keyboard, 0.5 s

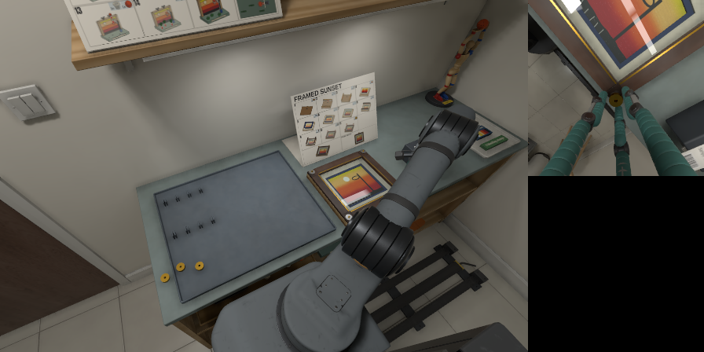R 539 766 578, 0 100 0, -53 0 85, 35. Base. Head -26 50. Camera 823, 0 77 64, 100 0 0

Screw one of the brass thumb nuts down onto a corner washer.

> q57
